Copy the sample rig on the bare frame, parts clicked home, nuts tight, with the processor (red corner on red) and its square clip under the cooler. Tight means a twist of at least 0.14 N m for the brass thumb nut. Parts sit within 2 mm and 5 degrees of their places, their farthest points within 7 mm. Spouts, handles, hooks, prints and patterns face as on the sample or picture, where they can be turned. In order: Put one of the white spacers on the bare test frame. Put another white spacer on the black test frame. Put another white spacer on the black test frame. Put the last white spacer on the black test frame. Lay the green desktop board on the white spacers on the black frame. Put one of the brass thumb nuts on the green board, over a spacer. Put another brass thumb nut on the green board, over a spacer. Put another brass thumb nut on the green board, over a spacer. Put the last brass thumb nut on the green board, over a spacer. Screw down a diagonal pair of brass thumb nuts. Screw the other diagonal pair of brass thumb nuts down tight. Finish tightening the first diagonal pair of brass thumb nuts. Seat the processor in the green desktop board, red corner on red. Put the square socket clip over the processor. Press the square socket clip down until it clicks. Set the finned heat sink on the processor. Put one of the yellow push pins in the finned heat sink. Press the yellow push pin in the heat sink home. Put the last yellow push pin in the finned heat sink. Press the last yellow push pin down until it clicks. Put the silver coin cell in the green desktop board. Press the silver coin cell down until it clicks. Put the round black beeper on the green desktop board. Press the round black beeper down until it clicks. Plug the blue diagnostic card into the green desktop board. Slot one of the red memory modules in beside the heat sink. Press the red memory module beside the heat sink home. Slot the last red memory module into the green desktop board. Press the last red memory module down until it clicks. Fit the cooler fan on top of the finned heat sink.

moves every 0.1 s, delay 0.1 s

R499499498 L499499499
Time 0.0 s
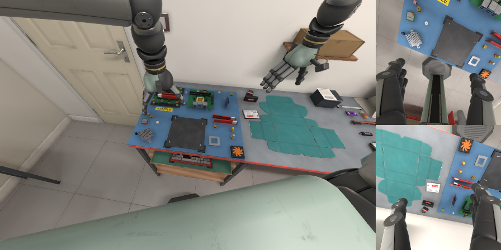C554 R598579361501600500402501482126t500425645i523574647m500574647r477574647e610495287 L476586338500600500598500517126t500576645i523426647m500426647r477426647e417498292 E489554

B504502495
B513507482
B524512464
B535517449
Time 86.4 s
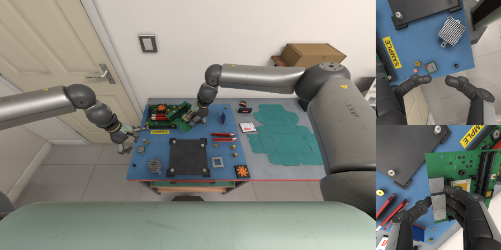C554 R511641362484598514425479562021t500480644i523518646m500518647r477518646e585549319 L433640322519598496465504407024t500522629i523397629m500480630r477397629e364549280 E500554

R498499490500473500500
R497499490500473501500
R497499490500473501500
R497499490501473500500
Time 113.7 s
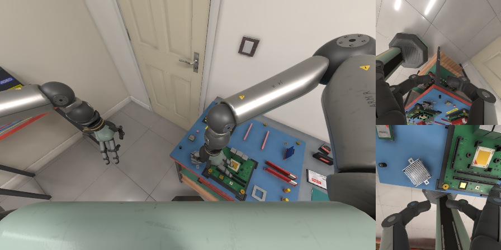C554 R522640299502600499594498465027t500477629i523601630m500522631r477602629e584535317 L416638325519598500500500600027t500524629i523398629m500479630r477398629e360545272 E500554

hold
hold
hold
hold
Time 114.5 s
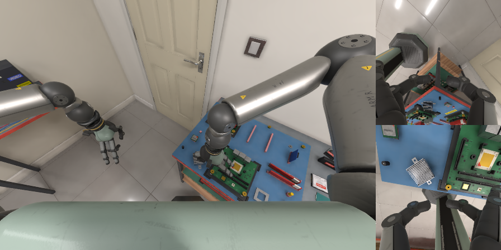C554 R524640300502600499594498465028t500476629i523601630m500522631r477602629e584535318 L416638325519598500500500600027t500524629i523398629m500479630r477398629e360545270 E500554

R534502520
R544503526500500499500
R551503530
R555504533501501499500e546499470
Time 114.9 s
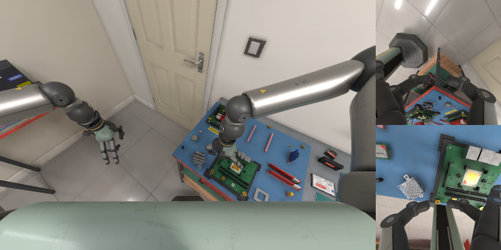C554 R539641309502600499594497465031t500475629i523601630m500524631r477602629e599535311 L416638325518598500500500600027t500524629i523398629m500479630r477398629e359545270 E500554

R555504533e537499471
R556503534
R556503534500500499500
R556504534
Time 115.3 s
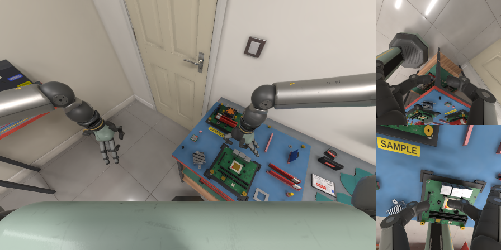C554 R563643324502600499593497464031t500475629i523601630m500524631r477602629e617535298 L416638325518598500500500600027t500524629i523398629m500479630r477398629e359545270 E500554

R556504533501500498500
R556503534
R554503533
R554503532e504507496
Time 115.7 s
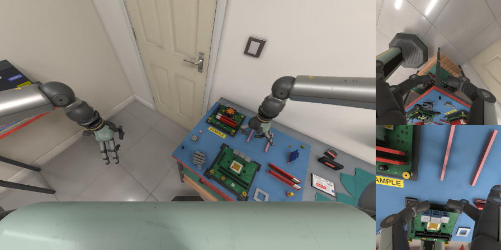C554 R587645338504600499593496464031t500475629i523601630m500524631r477602629e625537290 L416638325518598500500500600027t500524629i523398629m500479630r477398629e359545270 E500554

R555503533501500499500e500507501
R554503533
R553503533501500498500e491509513
R554504534500501498500e487514518
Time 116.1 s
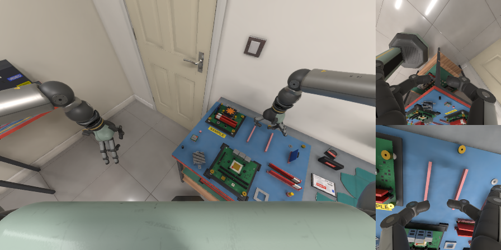C554 R611646353504600499593496464031t500475629i523601630m500524631r477602629e625540289 L416637325518598500500500600027t500524629i523398629m500479630r477398629e359545270 E500554

R552506532
R544512527
R534517521
R520524511
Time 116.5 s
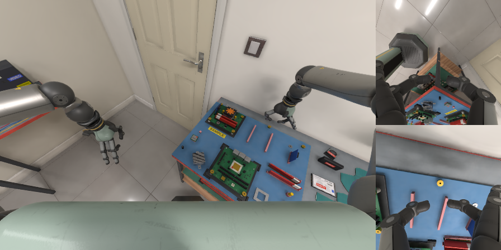C554 R632651365505600498593494463031t500475629i523601630m500524631r477602629e618546298 L416638325518598500500500600027t500524629i523398629m500479630r477398629e359545270 E500554

R507526504
R500520499
R499513498
R499505499
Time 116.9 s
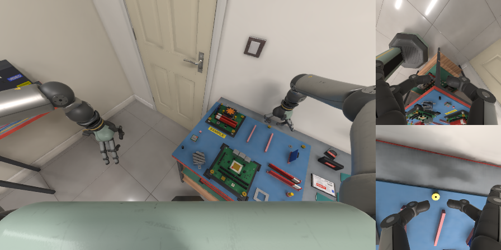C554 R635660367506600499593494463031t500475629i523601630m500524631r477602629e613554303 L416637325518598500500500600027t500524629i523398629m500479630r477398629e359545270 E500554

hold
hold
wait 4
R499499498
hold
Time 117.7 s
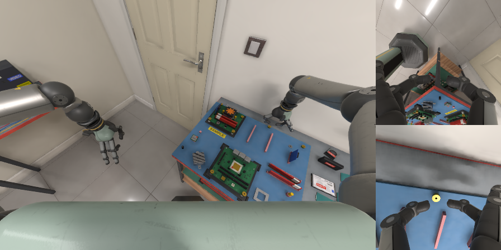C554 R635661368506600499593494463031t500475629i523601630m500524631r477602629e612555303 L416637325518598500500500600027t500524629i523398629m500479630r477398629e359545270 E500554

hold
hold
R499503498
R497507497
R497512497
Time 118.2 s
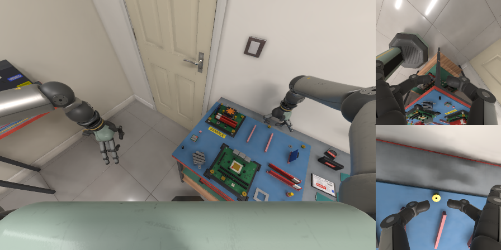C554 R635662367506600499593494463031t500475629i523601630m500524631r477602629e612555303 L416637325518598500500500600027t500524629i523398629m500479630r477398629e359545270 E500554

R498514497
R499513498
R500508498
R500504498
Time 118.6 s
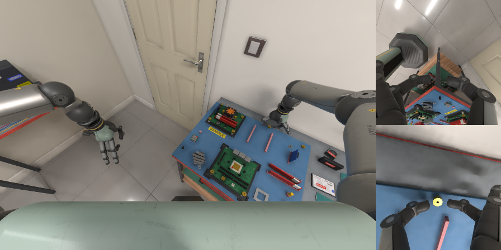C554 R634667367506600499593494463031t500475629i523601630m500524631r477602629e611559304 L416637325518598500500500600027t500524629i523398629m500479630r477398629e359545270 E500554

hold
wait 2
Rt500505500m500496500
Rt500506500m500494500
hold
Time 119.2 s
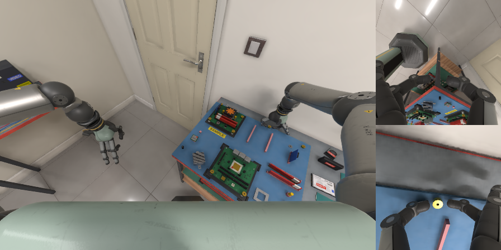C554 R634669367506600499593494463030t500476629i523601630m500523631r477602629e611560304 L416637325518598500500500600027t500524629i523398629m500479630r477398629e359545270 E500554

Rt500504500m500494500
Rm500494500
Rt500502500m500494500
Rt500503499m500494499
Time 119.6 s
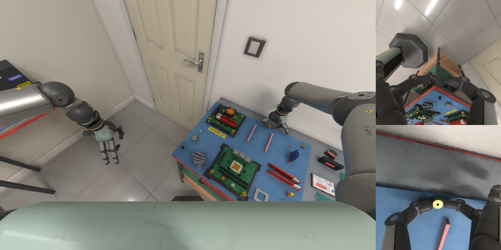C554 R634668367506600499593494463017t500481629i523601630m500516631r477602629e611560304 L416637325518598500500500600027t500524629i523398629m500479630r477398629e359545270 E500554

Rt500499499m500498499
Rt500501498i500500499m500496497r500498502
Rt500503497i500497503m500493495r500494505
R500496499t500505497i500494505
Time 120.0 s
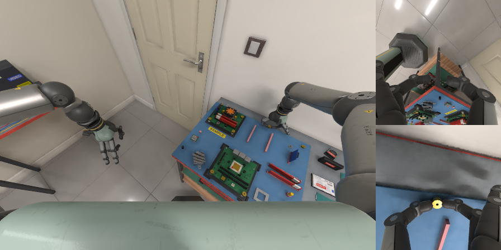C554 R634668367506600499593494463015t500481629i523601631m500513631r477602629e611560304 L416637325518598500500500600027t500524629i523398629m500479630r477398629e359545270 E500554

R500490499t500506498i500493505m500492497r500494505
R500483499t500505498i500493505m500493497r500494505
R499479498i500493505r500493505
R496478497i500493504r500493505
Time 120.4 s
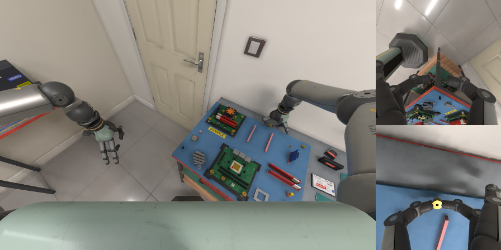C554 R634665367506600499593494463013t500482628i523593637m500513630r477596635e612557303 L416638325518598500500500600027t500524629i523398629m500479630r477398629e359545270 E500554

R493479495i500493504
R484484490500498501500r500494503
R472489485500494500500i500495503
R460494478500492500500i500495503r500496502
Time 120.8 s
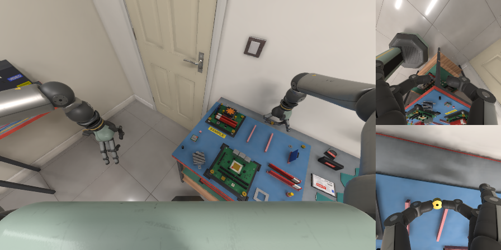C554 R631657365506600499593494464013t500482628i523585642m500513630r477588640e617551299 L416638325518598500500500600027t500524629i523398629m500479630r477398629e359545270 E500554

R449497473500490500500r500494503
R443499470500489500500
R441499470500488500500
R440499469499488500500m500492496r500496502e496495504
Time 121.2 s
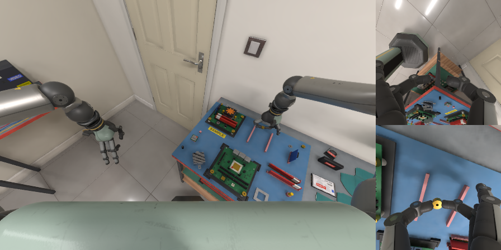C554 R610656355507600501597494478013t500482628i523581644m500513630r477582643e623547293 L416637325518598500500500600027t500524629i523398629m500479630r477398629e359545270 E500554

R439499468499488500500
R440500468499488501500
R441500469499488501500
R444500471500489500500
